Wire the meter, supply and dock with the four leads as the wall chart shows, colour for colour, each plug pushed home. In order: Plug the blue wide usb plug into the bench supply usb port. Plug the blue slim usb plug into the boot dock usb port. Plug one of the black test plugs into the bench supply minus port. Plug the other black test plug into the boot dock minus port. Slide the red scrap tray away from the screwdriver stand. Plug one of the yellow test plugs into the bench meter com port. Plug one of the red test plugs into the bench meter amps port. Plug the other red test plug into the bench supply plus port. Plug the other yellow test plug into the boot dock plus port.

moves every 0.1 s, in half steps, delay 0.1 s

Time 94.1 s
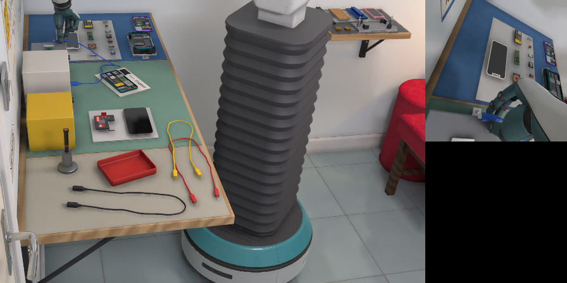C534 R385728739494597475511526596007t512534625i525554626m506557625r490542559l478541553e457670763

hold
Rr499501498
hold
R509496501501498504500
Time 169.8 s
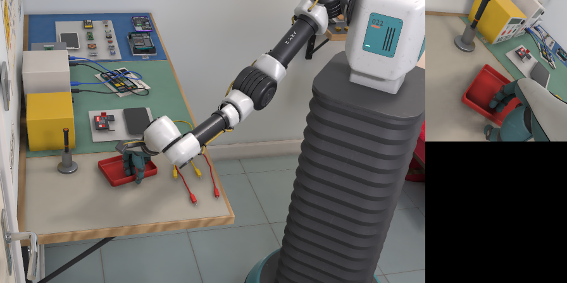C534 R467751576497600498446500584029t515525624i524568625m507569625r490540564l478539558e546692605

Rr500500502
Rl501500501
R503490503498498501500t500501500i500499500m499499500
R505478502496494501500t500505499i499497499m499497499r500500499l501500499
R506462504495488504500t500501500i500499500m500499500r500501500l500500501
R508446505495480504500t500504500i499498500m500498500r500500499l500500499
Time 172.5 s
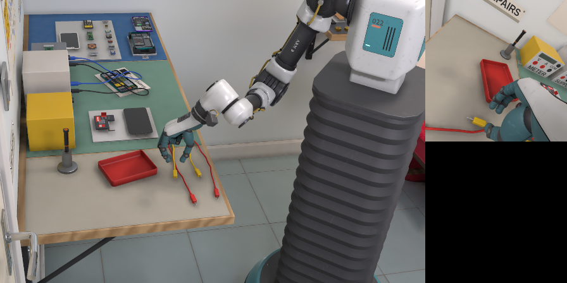C534 R494741587497599490400497504023t515527624i524566625m506566626r490540566l479539560e564716655

hold
R498516501
R494534502
R497544503
R500538500
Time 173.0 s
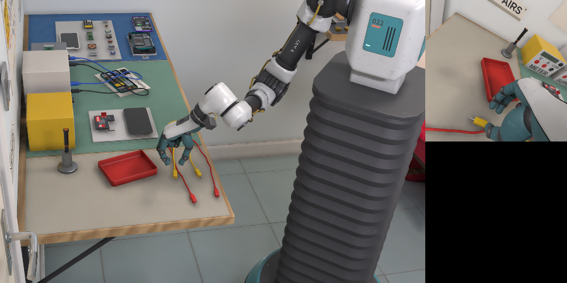C534 R494745587497599490400497504023t515527624i524566625m506566626r490540566l479539560e565717655

R502528499
R502518499
R500508500
R497504499
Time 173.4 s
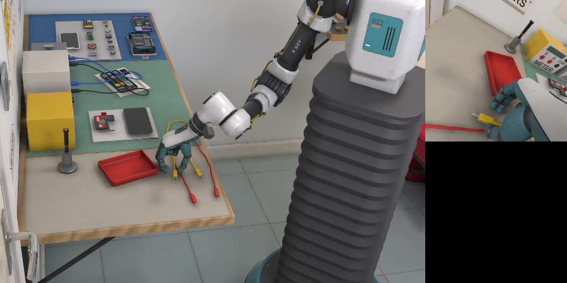C534 R493751587497599490400497504023t515527624i524566625m506566626r490540566l479539560e567717656

hold
hold
R500504500
Rt500504500i500496500m500494499
R500504500
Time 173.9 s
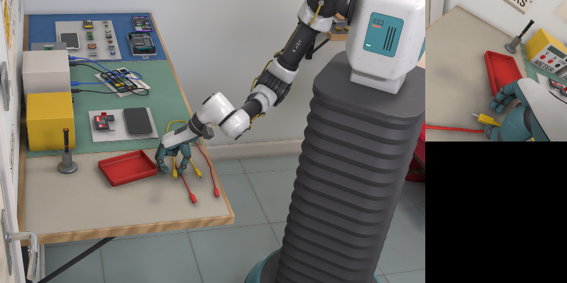C534 R493752587497599490400498503025t515526624i524566625m506566626r490540566l479539560e566717656

Ri500496500m500494499
Rt500501500i500496500m500495500
Rt499500500i500496500
Rt500501500i500495500m500496500
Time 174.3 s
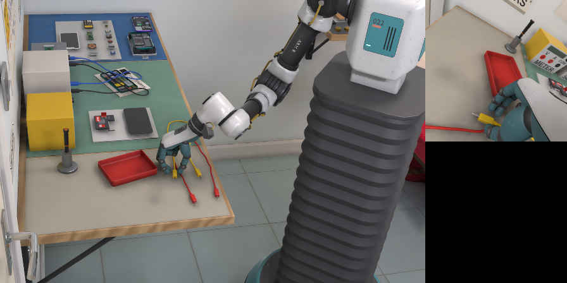C534 R493751587497599490400498503018t515526625i524561625m506559625r490540566l479539560e566717656

Rt500501500i500495500m500495500
Rt500501500i500495500
Ri500495500m500495500
Ri500495500m500495500
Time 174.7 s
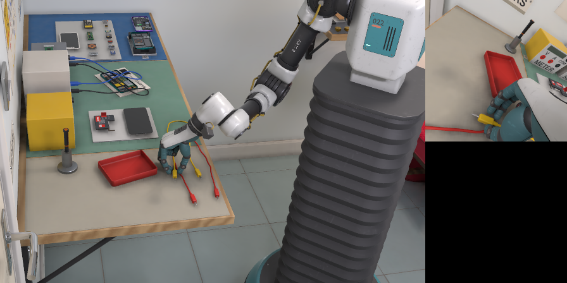C534 R493751587497599490400498503013t515526625i524555625m506553625r490540566l479539560e566717656

Ri500495500m500495500
Ri500495499m500496500
Rt500512498i499495498m500496498r500500499l500500499
Rt501522494i497492496m499492495r500500497l500500497
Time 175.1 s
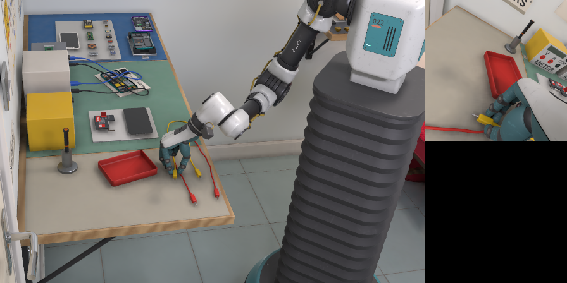C534 R493751587497599490400498503009t515526625i524550626m506549626r490540566l479539560e566717656

Rt503530490i496489495m498489493l501500497
Rt503530490r500500497
Rm498489494r500500497l501501497
Rt503530490i497490495r500500497
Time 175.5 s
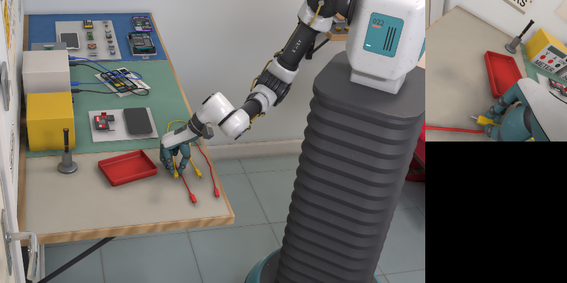C534 R493751587497599490400498504005t515527625i523547624m508547625r490540563l479539557e566717656

Rt503530490r500500497
Rm498488493r500500497l500500498
R500502500
R498498501r500501497l500500498
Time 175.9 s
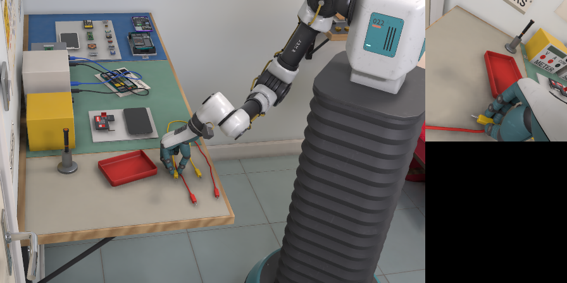C534 R493751587497599490400498504004t515528625i526547625m506547625r490540560l479540554e566717656

R496496499
R493496498
Rt502527491i495491496m498491494
Rt501517495i497500499m499500497r500499502l500500503
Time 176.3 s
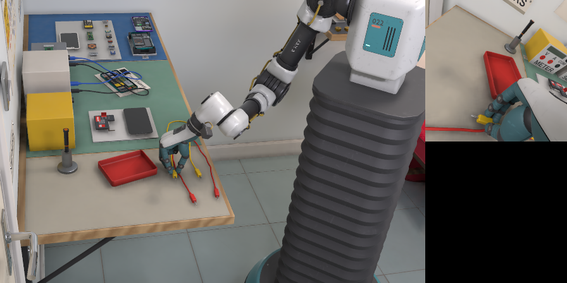C534 R492751587497599490400498504004t515528625i526548625m507547625r491541557l479540552e565717656

R502496499t501505499i499511501m500514501r500499506l500499503
Rt501500500i498511500m501517501l500499506
Rt500497501i499514500m501516501
Ri498511500m501508500r500500502
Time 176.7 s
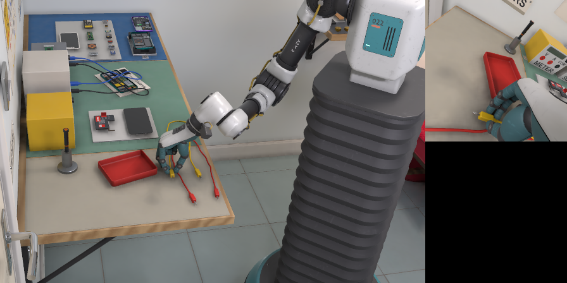C534 R492751587497599490400497504011t515532624i525557626m506558625r491540562l479539556e565717656

Ri499505500m501502500r500500502l500500502
Rm500499500
R502500499i500498500r499500502
R502504499
R502506499t500507500i501495500m500495500
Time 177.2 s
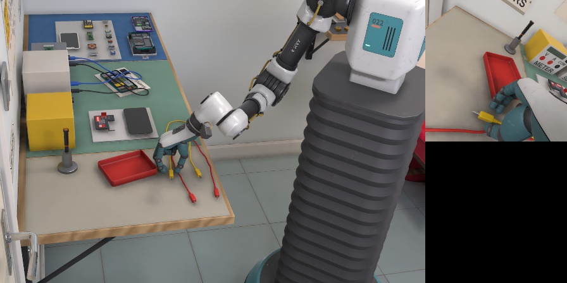C534 R492751587497599490400497504022t515528625i523565625m506565625r490540565l478539559e565717656

Ri500495500
Rt500507499i500494500m500495500
Rt500502499i500494500m500495500
Ri500494500m500495500
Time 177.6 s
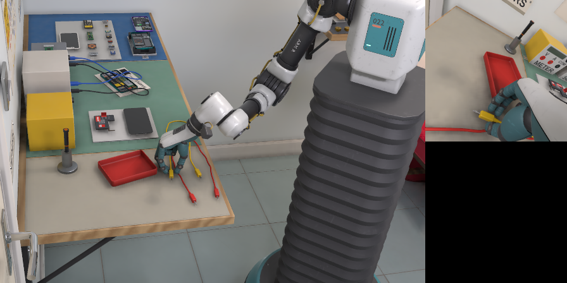C534 R492751587497599490400497504015t515531626i524560626m506560625r490540566l478539560e565717655

Ri500494500m500494500
Ri500494500m500494500
Ri500494499m500494499
Ri500498499m500494499
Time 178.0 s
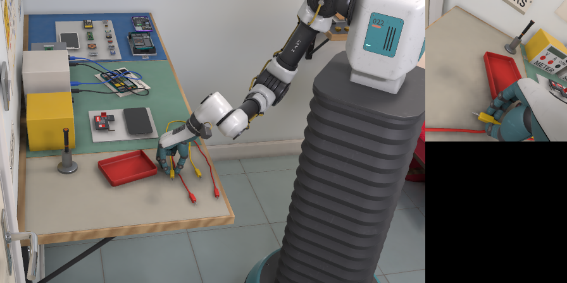C534 R492751587497599490400498504010t515529625i524554626m506554626r490540566l478539560e565717656

Rt501509498i499495498m500497498
Rt502518495i498492497m499494496r500501498l501501498
Rt503527491i496488495m498490494r500500497
Rt503529490i496487495m498489494l501500497
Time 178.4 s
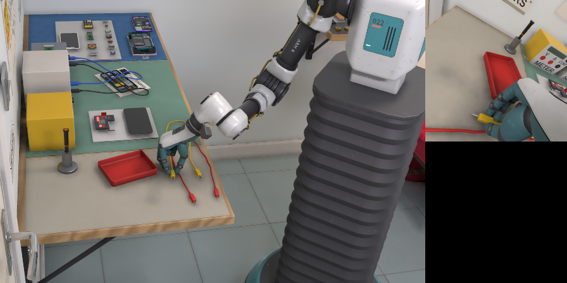C534 R492751587497599490400498504007t515529625i524551625m507551625r490540565l478539559e565717655

Rr500500497l501500497
Rr500500497
Rr500500497l500500498
Rr500501497l500500498
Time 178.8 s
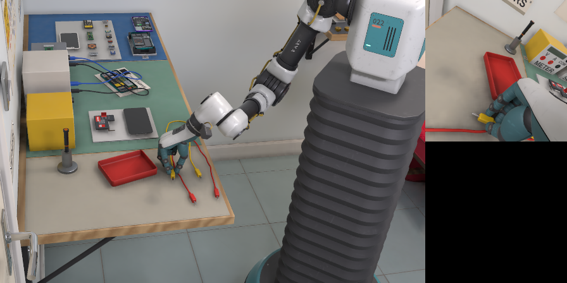C534 R492751587497599490400497504004t514530625i524550626m502548624r490540561l479540556e565717655

R503504501
R503494501t503529489r500501497l500501498
R502484499
R499478492
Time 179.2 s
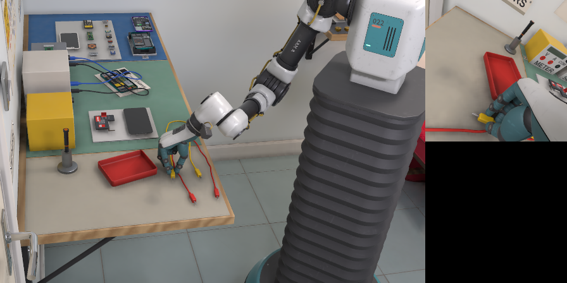C534 R492751587497599490400498504004t514531625i525551626m502548624r490541558l479540553e565717656

R500482481t502519493i497490496m503493496r500501499l500501498
R500490466t502507498i497493497m502499500r500502499l500501499
R500494453t502508497m502498499
R503502450t501511496m501497498r500501500
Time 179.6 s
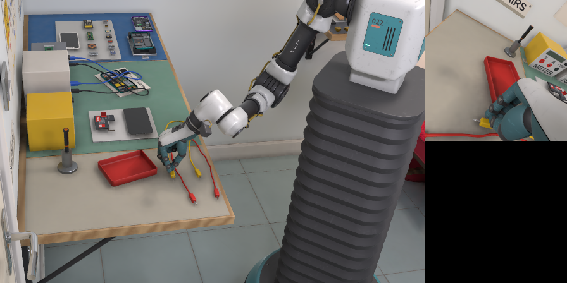C534 R491748584497599490400497504000t516543622i524548625m505545622r490542557l478541551e565717652

R506508457t502513495m500496497
R505506477t502514495i498492496
R502500493t502514494i497491495m499495497
Ri497491496
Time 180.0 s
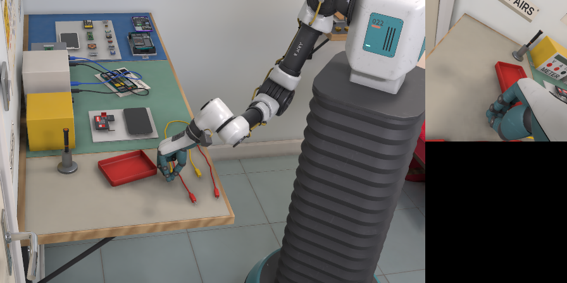C534 R492750576497600491400497504000t516543622i524549625m506546623r490543557l478542551e567718642

Rt500506497i498495497m500498499r499501498l500500499
Rt500501499i500499499m500503501r499500500
Rt499490501i501509501m500513503r500497503l500499501
Rt499482502i502517501m500519502r501497507l501498505
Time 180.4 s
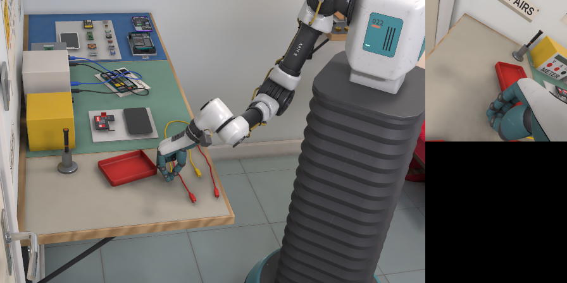C534 R491750576497599490400497504000t516543622i523550625m506547623r490543556l478542551e567717642

Rt499481502i502517501m500520502r500499506
Ri500512500r500500504l501499504
Rt500495501i499505500r500500502
Rm501501500r500500502l500500502
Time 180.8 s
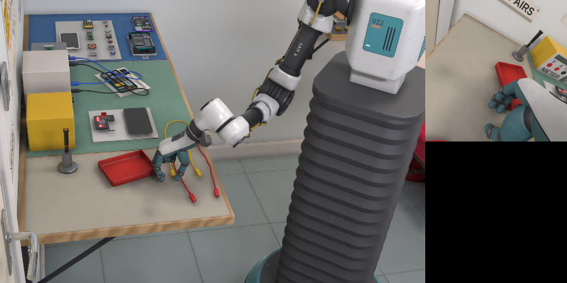C534 R492750576497599490400497504028t515525623i525568626m505568626r490540562l478539556e567718642

Rr500500502
R502502499500492500500t500501500i500499499r500500502l500500502
R502510499500480500500r500500502
R503512503500482500500
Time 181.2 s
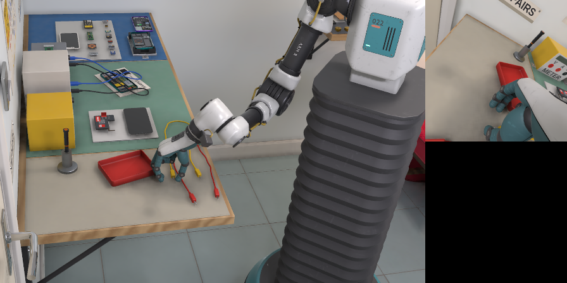C534 R492750576498599490400498500030t515524624i524569625m506569626r490540565l478539558e567718643

R505506507l501500501
R509500514
R514498522
R513498531
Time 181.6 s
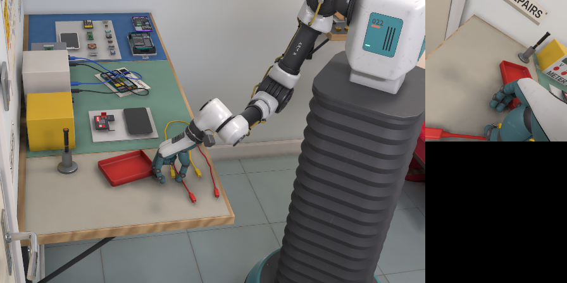C534 R492752578498599490400497494029t515524624i524568625m506569625r490540566l479539559e567718647

R509498537500498500500
R501498538
R497500533
R495500521
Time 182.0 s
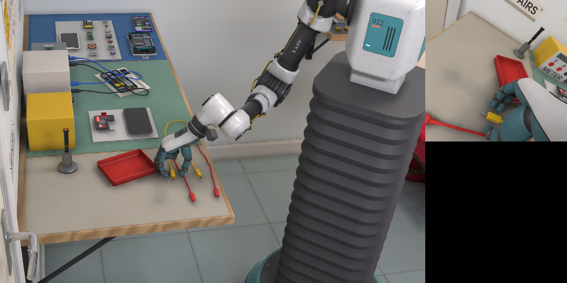C534 R493752585498599490400497493029t515524624i524568625m506569625r490540566l479539559e567717655

R497500510
hold
Rt500501500
Rt500503500i500498500m500497500
Rt500504500i500496500m500495500
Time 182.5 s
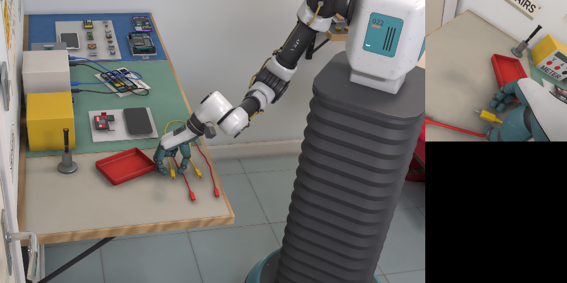C534 R493752587498599490400497493029t515525624i524568625m506568625r490540566l479539559e565716659

Rt500504500
Rt500504500i500496500m500495500
Rt500504500i500496500m500495500
Rt500504500m500495500
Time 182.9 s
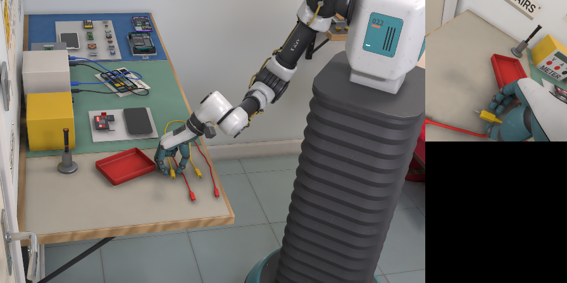C534 R493752587498599490400497493019t515529624i524564625m506563625r490540566l479539559e565716659

Rt500504500i500496500m500495500
Rt500504500i500496500m500495500
Rt500504500i500496500m500495500
Rt500505500i500496500m500495500
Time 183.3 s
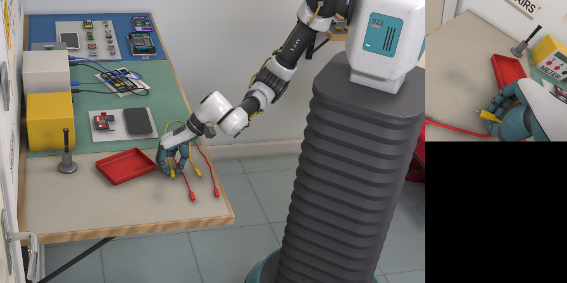C534 R493752587498599490400497493010t515533624i524559625m507557625r490540566l479539559e565716659

Rt500499500i499496500m500501500
Rt500502499i499499500m500499499
Rt500510497i499497499m499496498r500500499
Rt502519493i499494497m499491496r500500497l500500498
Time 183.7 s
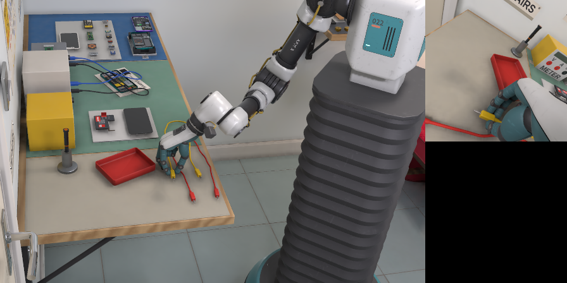C534 R493752587498599490400497493009t515533625i524557626m507557625r490540566l479539559e565716659

Rt503526490i498489495m499488494
Rm499488495r500500497l501500497
Rr500500497
Rr500500497l501500498
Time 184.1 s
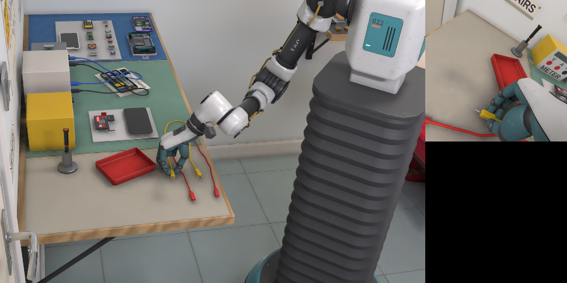C534 R493752587498599490400497493005t515536624i524557625m506556625r490540563l479539557e565716659

Rr500500497l500500498
hold
R503494501500502500500r500500497l500500498
R503478503500504500500
R499456515499510503500r500501497l500501498
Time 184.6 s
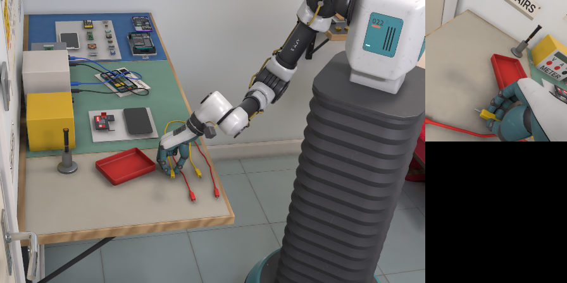C534 R493752587498599490400497494005t515536624i524557625m506555625r490540560l479539554e565716659

R491430539499526504500
R480422569502542506500
R474428592505554507500r499501499l500501499
R470446606509558507500
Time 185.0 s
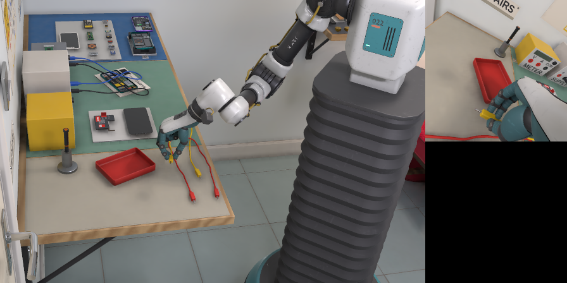C534 R491741594494599490401495510005t515536624i524557625m505555625r490541557l479540552e560713664

R468458611510562509500
R468468607510558509500r500502499l500501499
R475476590507548508500
R483482564505534507500
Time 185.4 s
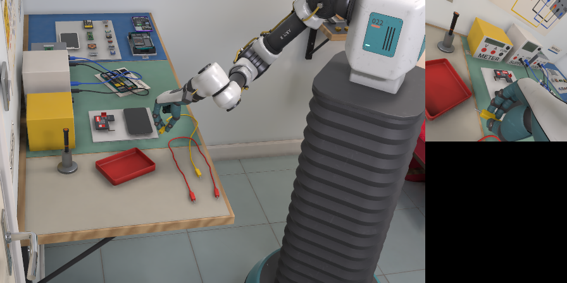C534 R484733616486599499413488547005t515536624i524557625m505555625r490542556l478541551e549704675

R493490532501518504500
hold
hold
hold
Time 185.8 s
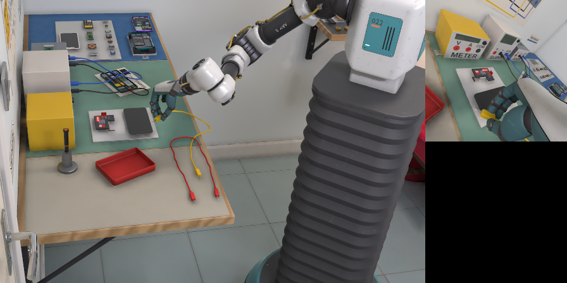C534 R481731625484599503421485560005t515536624i524557625m505555625r490543556l478542551e544697681

hold
hold
B502494500
B507482499
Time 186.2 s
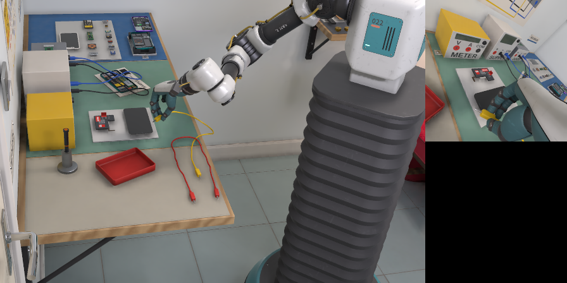C534 R481731625484599503421485560005t515536624i524557625m505555625r490543556l478542551e544698680

B513468498
B517458498
R489504498 B520450498
B520448498
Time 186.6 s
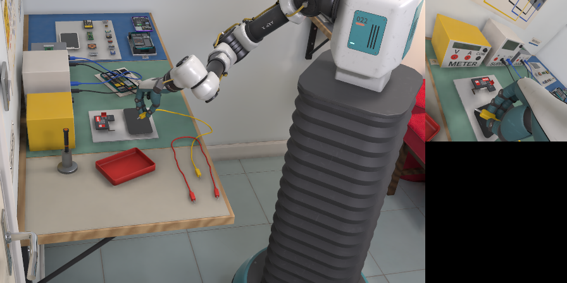C534 R467730627483599503422485560005t515536624i524557625m505555625r490543556l478542551e532697682

B518453498
B515462499
B510475499
hold
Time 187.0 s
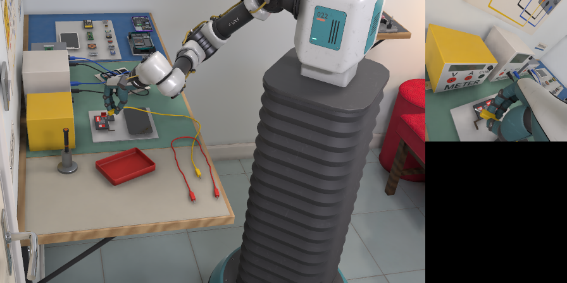C534 R445731631484599503422486561005t515536624i524557625m505555625r490543556l478542551e511698685

hold
hold
hold
hold
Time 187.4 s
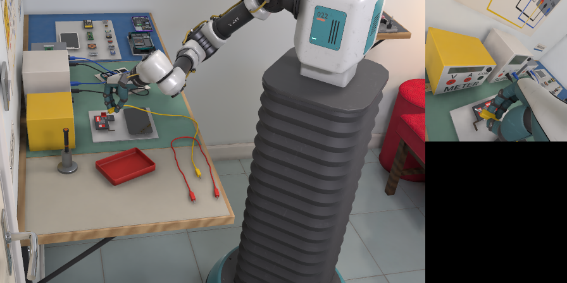C534 R447730631483599503422485561005t515536624i524557625m505555625r490543556l478542551e509698685

hold
hold
hold
hold
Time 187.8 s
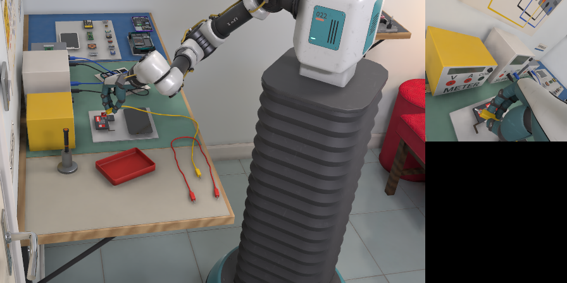C534 R445731631484599503422485561005t515536624i524557625m505555625r490543556l478542551e509697686

hold
hold
hold
R491502512496510501500
